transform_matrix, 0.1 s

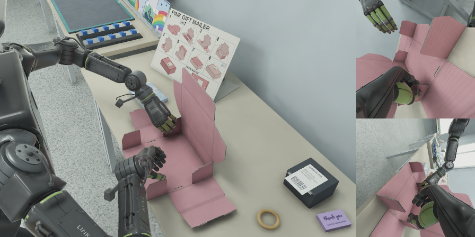R 380 -107 914, 62 -3 -79, 2 100 -3, 26, tips 15 26 124, 21 67 125, 4 67 125, -12 68 121, -27 70 109. L 512 131 843, 52 -3 -86, 13 99 4, 0, tips 17 -41 124, 24 -54 127, 5 -52 125, -12 -50 121, -28 -49 109. Base. Camera 149 -746 1733, 32 68 -66, 90 -43 -1
right matrix: -0.787 0.019 0.616 0.380 -0.002 0.999 -0.034 -0.107 -0.616 -0.028 -0.787 0.914; gripper: 0.026; thumb: 0.015 0.026 0.124; index: 0.021 0.067 0.125; middle: 0.004 0.067 0.125; ring: -0.012 0.068 0.121; little: -0.027 0.070 0.109
left matrix: -0.847 0.126 0.516 0.512 0.127 0.991 -0.033 0.131 -0.516 0.038 -0.856 0.843; gripper: 0.000; thumb: 0.017 -0.041 0.124; index: 0.024 -0.054 0.127; middle: 0.005 -0.052 0.125; ring: -0.012 -0.050 0.121; little: -0.028 -0.049 0.109
base: 0.000 0.000 0.000

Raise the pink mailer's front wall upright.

right matrix: -0.741 -0.013 0.672 0.372 -0.051 0.998 -0.036 -0.116 -0.670 -0.061 -0.740 0.904; thumb: 0.015 0.026 0.125
left matrix: -0.851 0.126 0.509 0.512 0.132 0.991 -0.026 0.132 -0.508 0.045 -0.860 0.834; thumb: 0.020 -0.068 0.111; index: 0.019 -0.034 0.118; middle: 0.005 -0.046 0.122; ring: -0.012 -0.049 0.120; little: -0.028 -0.050 0.109
